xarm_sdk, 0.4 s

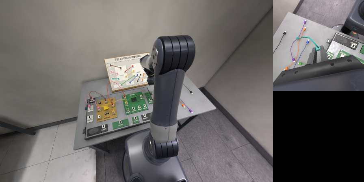R 400 -146 206, -41 -39 -82, -68 73 0, 15. Base. Head -15 51. Camera 15 134 722, 61 -16 -78, -26 -97 0
arm.set_servo_cartesian([400.2, -145.5, 205.6, -179.7, -34.6, -137.3])
arm.set_gripper_position(114)
base.move(0.0, 0.0, 0.0)
head.move(-15.0, 50.9)

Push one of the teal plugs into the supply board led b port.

arm.set_servo_cartesian([323.2, -58.7, 205.1, -180.4, -38.4, -126.0])
arm.set_gripper_position(0)
head.move(-14.9, 50.9)
